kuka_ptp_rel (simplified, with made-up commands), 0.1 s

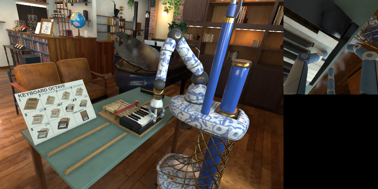R joints -27 34 26 139 -61 17 -72, 249 236 62, 2 2 -100, -100 -2 -2, 70, tips 0 -18 144, 47 29 146, -47 29 147. Torso joints 575. Base. Camera -254 1123 650, 54 -75 -38, -79 -60 8

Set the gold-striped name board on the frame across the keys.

PTP_REL {A1 4.11, A2 -1.53, A3 3.73, A4 0.04, A5 3.67, A6 2.16, A7 -3.93}
GRIP(67.8)
SET_thumb({thumb_x 0.0, thumb_y 3.9, thumb_z 0.2})
